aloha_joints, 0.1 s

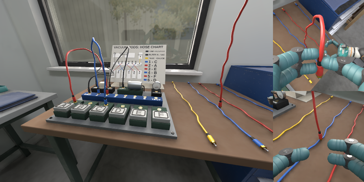R joints -10 61 15 111 -94 34 -122, 464 -432 116, 83 34 -44, 42 -90 9, 25, tips 0 -22 129, 12 20 131, -12 21 131. L joints 112 12 -37 61 -100 80 -69, 491 -234 458, 24 -67 -70, -81 -54 24, 3, tips 0 12 129, 12 -7 132, -12 -8 130. Torso joints 480. Base. Head 0 23. Camera 201 0 250, 92 0 -39, 0 -100 0
[1.957, 0.213, -0.647, 1.057, -1.738, 1.396, -1.199, 0.02, 0.000, 0.012, 0.129, 0.012, -0.007, 0.132, -0.012, -0.008, 0.130, -0.173, 1.061, 0.269, 1.938, -1.640, 0.590, -2.124, 0.20, 0.000, -0.022, 0.129, 0.012, 0.020, 0.131, -0.012, 0.021, 0.131, 0.480, 0.000, 0.000, 0.000, 0.000, 0.403]

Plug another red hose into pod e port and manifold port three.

[1.955, 0.213, -0.647, 1.056, -1.738, 1.395, -1.202, 0.00, 0.000, 0.002, 0.123, 0.012, 0.005, 0.125, -0.012, -0.001, 0.126, -0.056, 1.009, 0.151, 1.824, -1.624, 0.561, -2.302, 0.20, 0.000, -0.022, 0.130, 0.012, 0.020, 0.131, -0.012, 0.021, 0.131, 0.480, 0.000, 0.000, 0.000, 0.000, 0.402]
